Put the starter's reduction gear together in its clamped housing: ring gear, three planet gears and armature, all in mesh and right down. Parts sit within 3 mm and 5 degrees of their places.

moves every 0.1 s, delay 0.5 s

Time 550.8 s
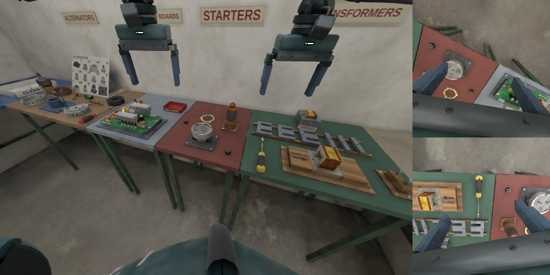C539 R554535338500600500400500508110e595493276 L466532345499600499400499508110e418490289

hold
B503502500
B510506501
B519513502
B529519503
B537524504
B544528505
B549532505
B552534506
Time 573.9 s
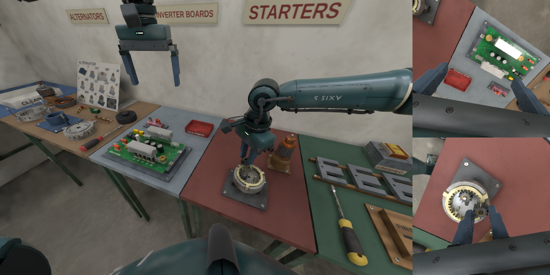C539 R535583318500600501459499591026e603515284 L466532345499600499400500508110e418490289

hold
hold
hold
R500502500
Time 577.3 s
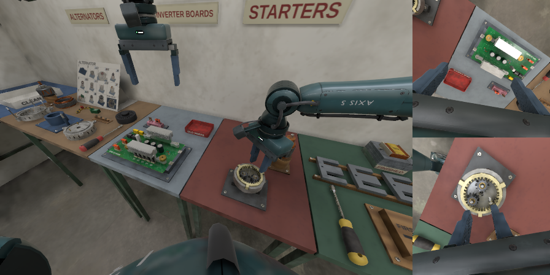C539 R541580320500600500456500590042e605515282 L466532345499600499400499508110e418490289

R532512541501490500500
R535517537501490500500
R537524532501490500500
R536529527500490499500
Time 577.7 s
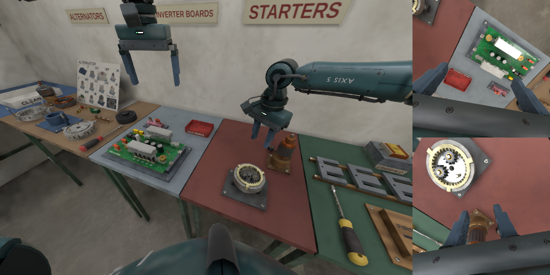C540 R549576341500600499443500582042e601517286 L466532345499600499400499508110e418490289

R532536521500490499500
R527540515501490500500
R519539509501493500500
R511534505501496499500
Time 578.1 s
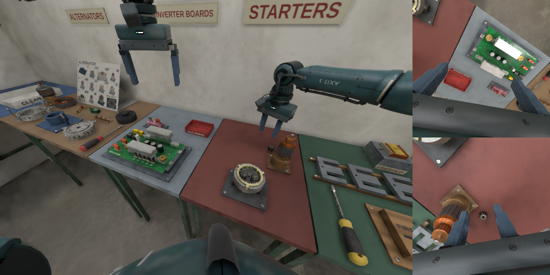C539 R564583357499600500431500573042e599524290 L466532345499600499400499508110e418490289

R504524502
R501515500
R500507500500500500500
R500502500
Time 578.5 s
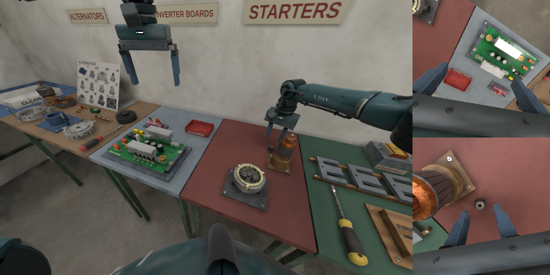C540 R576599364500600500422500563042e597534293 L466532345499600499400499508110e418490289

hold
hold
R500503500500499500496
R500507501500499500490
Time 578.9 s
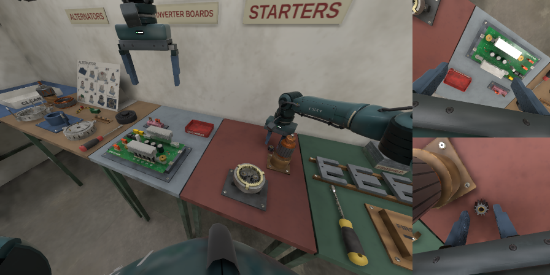C539 R577607365500600500421500561042e596538293 L466532345499600499400499508110e418490289

R500507501
R500504500
hold
hold
R501500500500500500490
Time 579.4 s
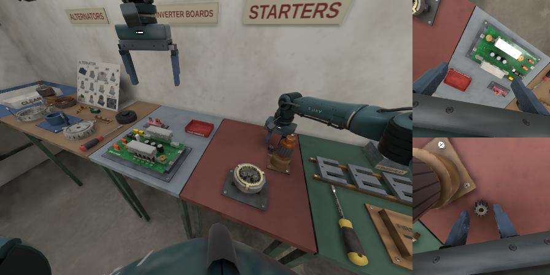C539 R577608365500600500420500561034e596539294 L466532345499600499400499508110e418490289

hold
R500500500
hold
R500499500
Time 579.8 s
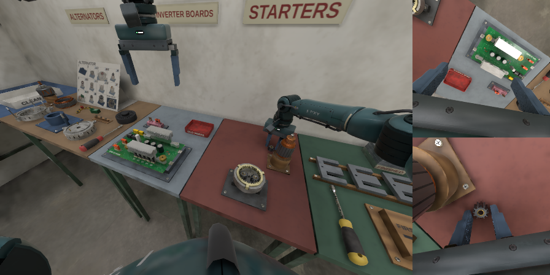C539 R577609365500600500420500561032e596539294 L466532345499600499400499508110e418490289

R500495500
R499487500e500490500
R494476499
R488467497
R480463493
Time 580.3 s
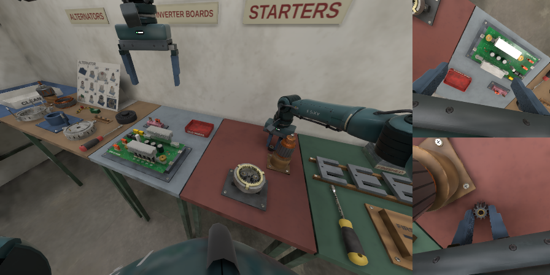C539 R577609365500600500420500561026e596539294 L466532345499600499400499508110e418490289

R471464489
R464470483
R461476477
R462482471
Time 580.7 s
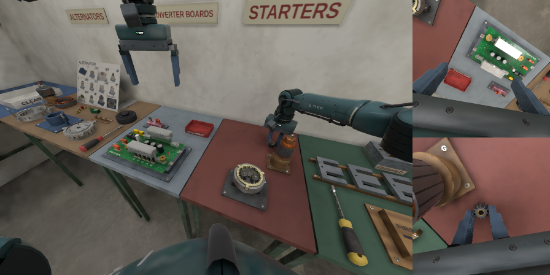C540 R574600364500600500420500561026e596533293 L466532345499600499400499508110e418490289

R464487467
R467491463e505487493
R470495459e506487492
R475499456
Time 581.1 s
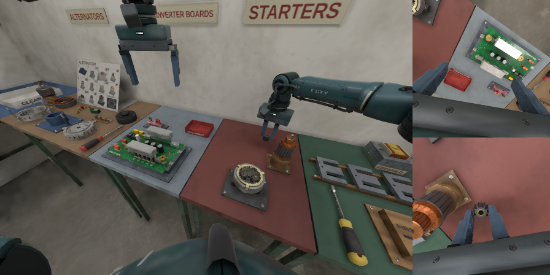C540 R560587357501600500420500561026e597525292 L466532345499600499400499508110e418490289

R481501457
R487503462
R491504468500499501500
R496504478
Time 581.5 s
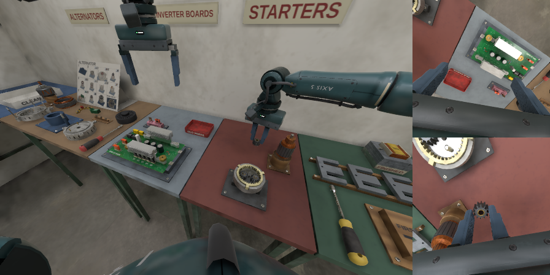C540 R545582340501600500420500561026e599519289 L466532345499600499400499508110e418490289

R499504488
R500503495
hold
hold
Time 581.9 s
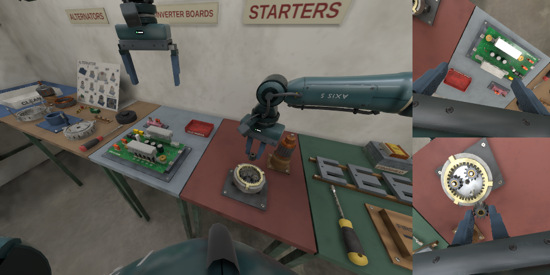C539 R539583323500600501420500560026e603518285 L466532345499600499400500508110e418490289

hold
hold
R499500500
hold
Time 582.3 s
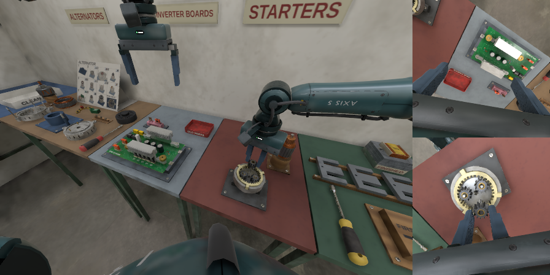C539 R538585320500600500420500560026e604518285 L466532345499600499400499508110e418490289

R499500501
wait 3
R501500499
R501502499500501500500
R501503499
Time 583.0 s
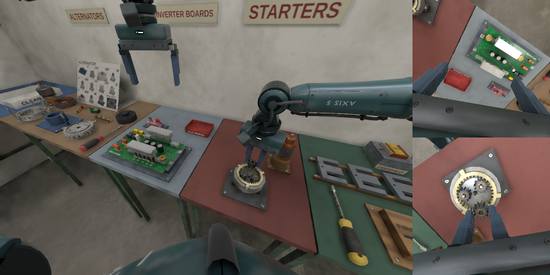C539 R538585320500600500420500560026e604518285 L466532345499600499400499508110e418490289

R500504499
R500505500
R500505500
R500505500
R500505500e498499501
R500505500
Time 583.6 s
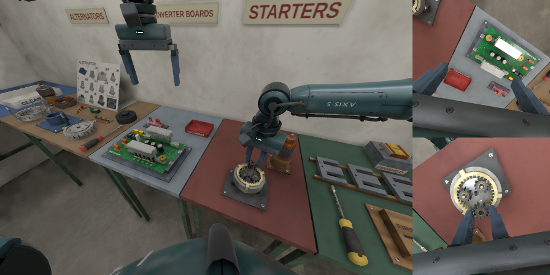C540 R538586320500600500420500561026e604519285 L466532345499600499400499508110e418490289

R500505500
R500506499
R500505500
R500505500
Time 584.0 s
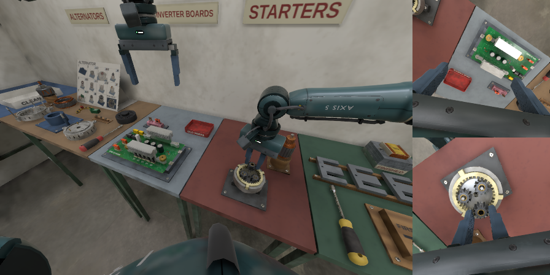C539 R538588320500600500420500561026e604519285 L466532345499600499400499508110e418490289

R500505500
R500504500
hold
hold
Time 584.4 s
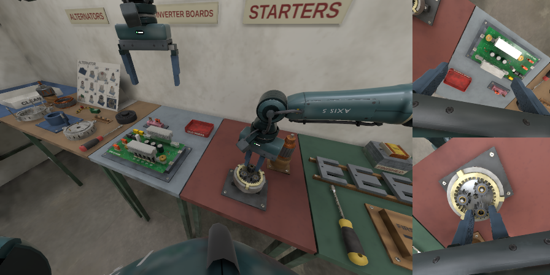C540 R538590320500600501420499561026e604520286 L466532345499600499400499508110e418490289

R500501500500500500510
R500501500500500500507
hold
hold
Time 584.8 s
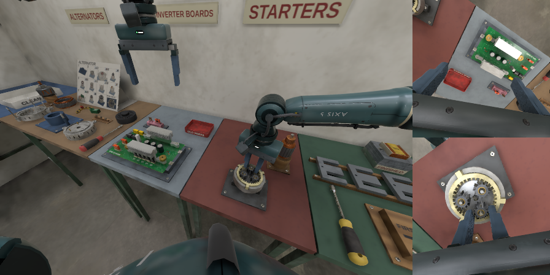C539 R538592320500600500420500561026e604521286 L466532345499600499400499508110e418490289

R500499500
R500494500
R501488500
R502478501
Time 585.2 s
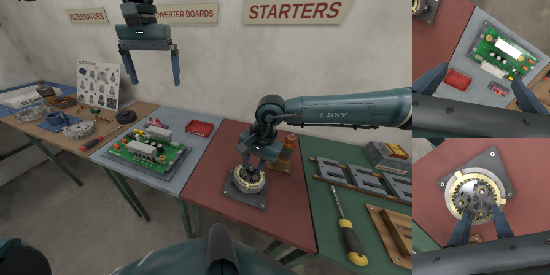C539 R538592320500600500420500561033e604521286 L466532345499600499400499508110e418490289

R505469503500500500540
R512463507500499500540
R519462511499499500540e506485489
R528467516499499500532
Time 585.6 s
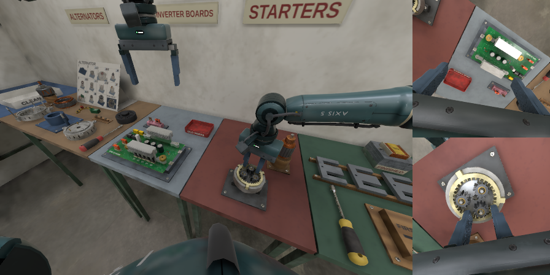C540 R538590320500600500420500561033e604520285 L466532345499600499400499508110e418490289

R534475520
R539487523
R541497524500499499500
R541508524
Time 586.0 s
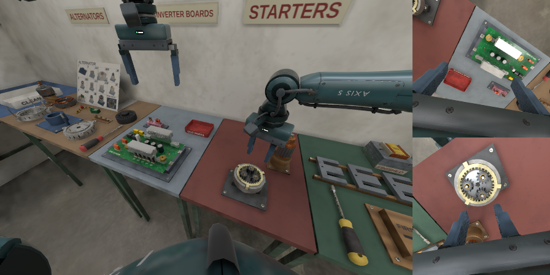C539 R543575323500600500420500560053e606515281 L466532345499600499400499508110e418490289

R538517522
R533526519500499500500
R526531515
R517532509e503510500
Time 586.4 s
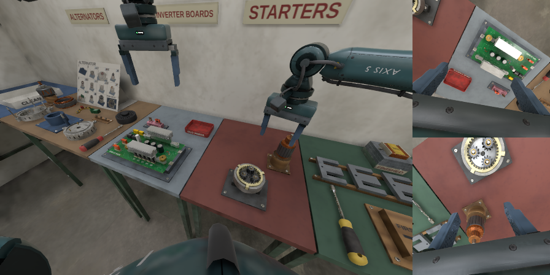C539 R560568332500600500419500559076e611515277 L466532345499600499400499508110e418490289

R508528504
R503520502
R501512501
R500505500
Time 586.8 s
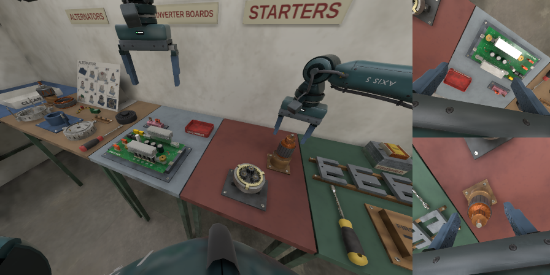C539 R574578341500600499418500558076e614522277 L466532345499600499400499508110e418490289

hold
R499500500
hold
R500500500500499500500
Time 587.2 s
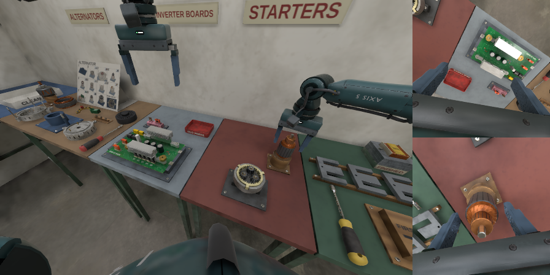C540 R577587342500600499418500558076e614525278 L466532345499600499400499508110e418490289

hold
R500501500500500500490
R500504501501500500500
R501506501501499500488
R501505501
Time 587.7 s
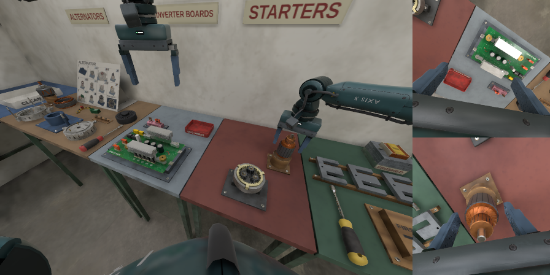C539 R577588342500600500418500557076e614525278 L466532345499600499400499508110e418490289

hold
R500501500
R500500500500500500484
hold
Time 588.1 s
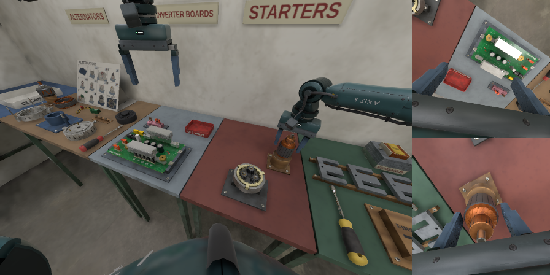C539 R577589343500600500418500557060e614525278 L466532345499600499400499508110e418490289

R500500500
hold
R500499500
R500494500
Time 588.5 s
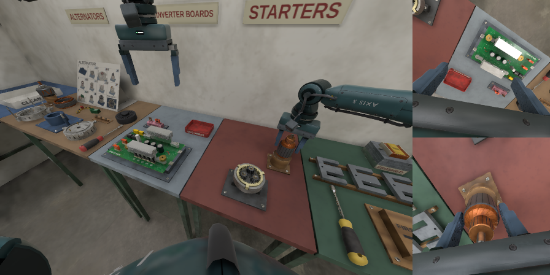C539 R577590343500600501418500557054e614526278 L466532345499600499400499508110e418490289

R500487500
R499473500
R499461500
R498451499
R495450497
R486453492
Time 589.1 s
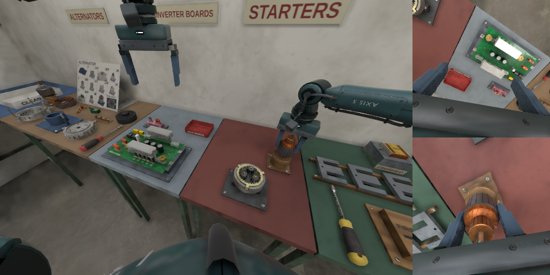C540 R577589342500600500418500557054e614525277 L466532345499600499400499508110e418490289

R477459486e494481498
R468471479e494482498
R461485473e495487499
R458498471e494492502
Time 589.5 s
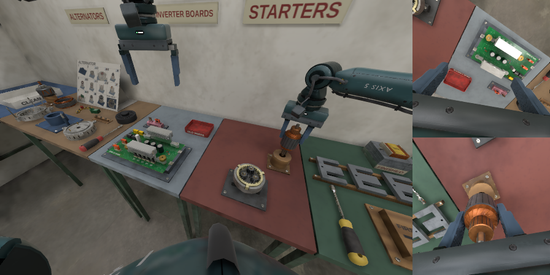C540 R576573342500600500418500557054e613519276 L466532345499600499400499508110e418490289

R458506471e493496505
R459510472500499500500e491496507
R460511473e488496509
R466510476e488496509
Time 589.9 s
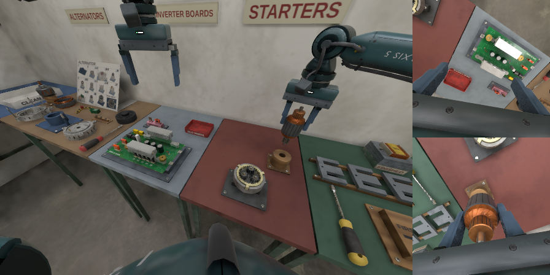C540 R565560335500600500418500557054e611512275 L466532345499600499400499508110e418490289

R472508481e489497508
R481504487e491497506
R489501492e495498503
R495498496e497498501
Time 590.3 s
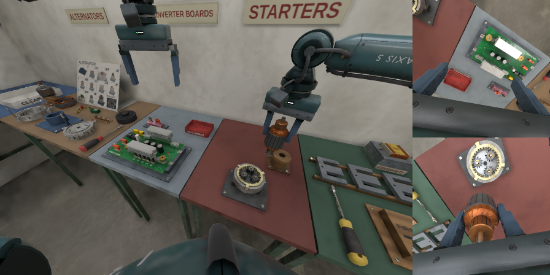C540 R547564322501600501417500556054e607511278 L466532345499600499400499508110e418490289

Re499499500
hold
hold
R500498501
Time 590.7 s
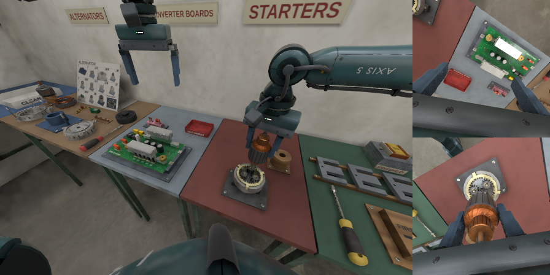C540 R537568315500600500417500556054e604510281 L466532345499600499400499508110e418490289

R500500501500501500500
R500501500
R500501500
R500502500
R500502500
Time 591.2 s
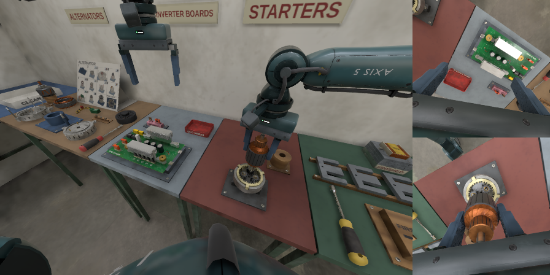C540 R536568314500600500417500556054e603510281 L466532345499600499400499508110e418490289

R500501499
R500501499
R500501500
R500502500
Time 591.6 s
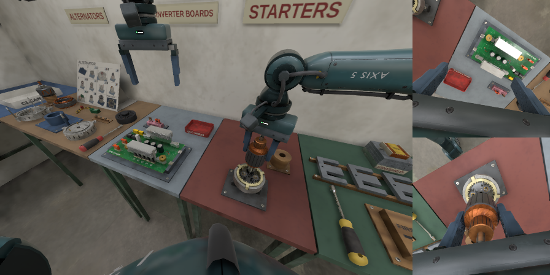C540 R536570315500600500417500557054e604511282 L466532345499600499400499508110e418490289

R500502499
R500502499
R500501500
R499501500
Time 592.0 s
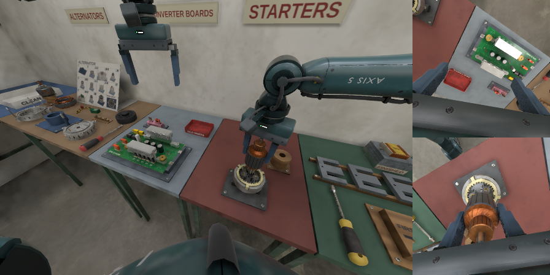C540 R536572315500600500418500557054e604512282 L466532345499600499400499508110e418490289

R499501500
R500502499
R500502500
R500502500
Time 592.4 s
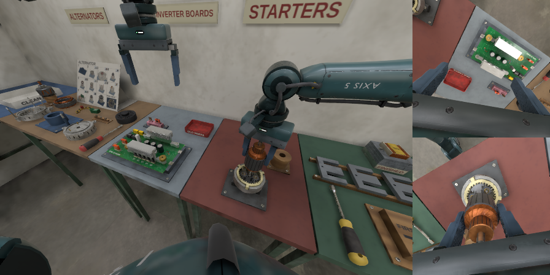C540 R536574315500600500418500557054e604513283 L466532345499600499400499508110e418490289

R500501500
R500501499
R500500499
hold
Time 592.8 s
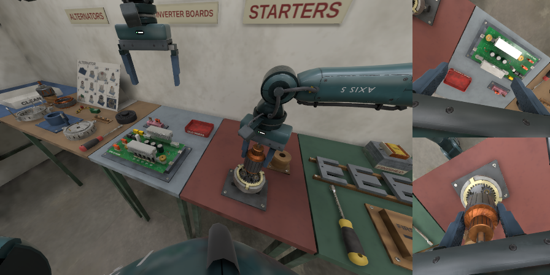C540 R536577315500600500417500556054e604514283 L466532345499600499400499508110e418490289

R500499500
hold
hold
R500497500
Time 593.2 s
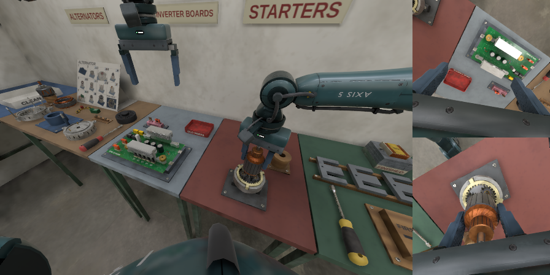C540 R536578315500600501417500556054e604514283 L466532345499600499400499508110e418490289

hold
hold
hold
hold
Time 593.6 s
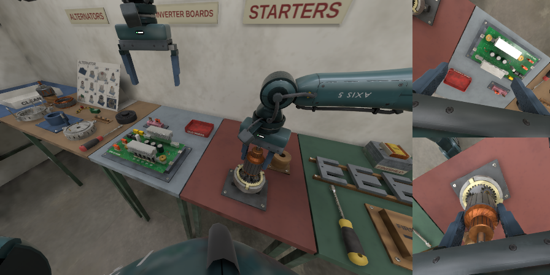C540 R536578315500600500417500556054e604514283 L466532345499600499400499508110e418490289

hold
hold
hold
R500500500500500500512
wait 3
R500499499500500500534
R500495499
R501487499
R503474499
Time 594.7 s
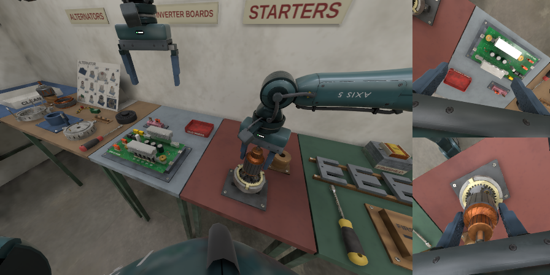C539 R536578315500600500418500557066e604515283 L466532345499600499400499508110e418490289

R507462498
R515455497
R524455495e513485479
R534464492
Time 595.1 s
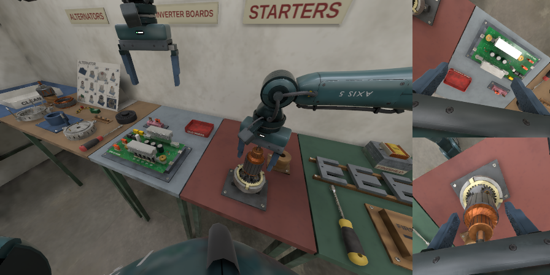C539 R536577315500600500417500557088e604514283 L466532345499600499400499508110e418490289

R541475490
R540486491
R534493492
R523497495
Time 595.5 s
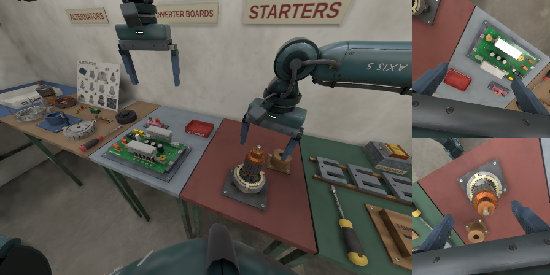C539 R541560314500600501418500557100e608508276 L466532345499600499400500508110e418490289

R514500497
hold
hold
R500500500
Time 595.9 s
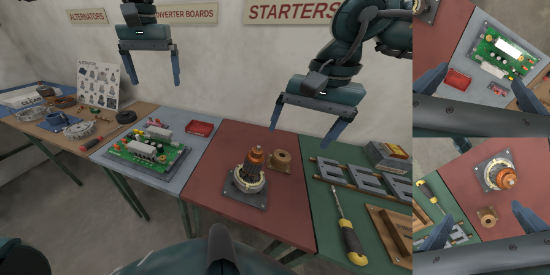C539 R558550310500600501418499557100e619510265 L466532345499600499400499508110e418490289

hold
hold
hold
hold
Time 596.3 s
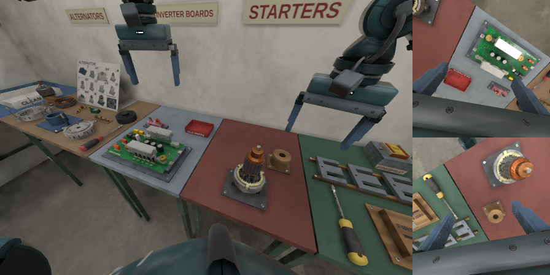C539 R563550308500600501417500556100e621511263 L466532345499600499400499508110e418490289

hold
hold
hold
hold
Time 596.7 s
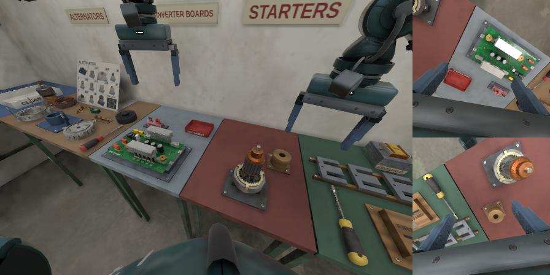C539 R563550308500600500417500557100e621511263 L466532345499600499400499508110e418490289

hold
hold
hold
hold
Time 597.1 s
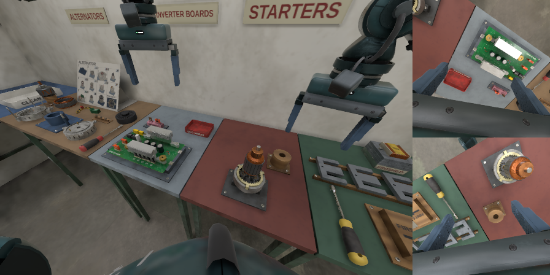C539 R563550308500600500418500557100e621511263 L466532345499600499400499508110e418490289

done
